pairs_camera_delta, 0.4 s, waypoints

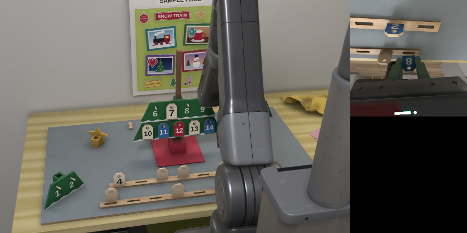R 181 151 1229, 10 97 21, 94 -16 29, 30. Base. Camera 838, 1 -85 -53

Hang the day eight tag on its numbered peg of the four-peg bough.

position x=-23 y=-39 z=-5 rotation rx=+0.9 ry=-32.6 rz=-20.1 grip=-30 | base forward=+0 left=+0 turn_left=+0.0
